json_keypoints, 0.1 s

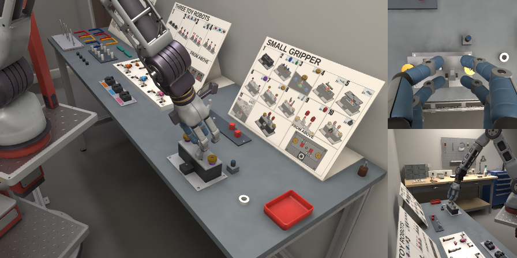R 769 167 115, 23 29 -93, 84 -54 4, 24, tips 18 -20 147, 18 20 147, -18 20 146, -18 -20 147. Camera 1029 -471 619, -34 75 -56, 91 41 0
{"arm": {"points": [741.4, 132.4, 226.9, 750.2, 178.4, 114.2, 787.2, 154.9, 116.0], "thumb": [18.2, -19.8, 146.6], "index": [18.4, 20.1, 146.6], "middle": [-18.4, 20.5, 146.5], "ring": [-18.4, -19.8, 146.5]}}

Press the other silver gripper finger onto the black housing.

{"arm": {"points": [741.5, 132.4, 232.8, 749.0, 179.2, 120.1, 788.4, 154.2, 122.0], "thumb": [18.2, -21.8, 146.6], "index": [18.4, 20.3, 147.2], "middle": [-18.4, 21.5, 146.5], "ring": [-18.4, -21.6, 146.5]}}
